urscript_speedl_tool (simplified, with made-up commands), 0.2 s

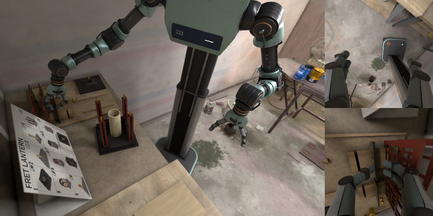R -509 727 746, -25 95 -15, -82 -30 -49, 18, tips 0 -18 145, 12 17 146, -12 17 147. L 363 614 532, 0 100 0, -89 0 46, 126, tips 0 75 145, 12 -74 147, -12 -74 147. Base. Camera 1669, 7 67 74, 99 -11 0

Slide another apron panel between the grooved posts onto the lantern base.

right: speedl(in_tool([-0.002, -0.023, 0.058, 0.00, 0.00, 0.00]), a=5)
right: rq_move(218)
right: set_thumb([0.000, 0.000, 0.000])
right: set_index([0.000, 0.000, 0.000])
right: set_middle([0.000, 0.000, 0.000])
left: speedl(in_tool([0.000, 0.000, 0.000, 0.00, 0.00, 0.00]), a=5)
left: rq_move(0)
left: set_thumb([0.000, 0.000, 0.000])
left: set_index([0.000, 0.000, 0.000])
left: set_middle([0.000, 0.000, 0.000])
set_base([0.000, 0.000, 0.00])
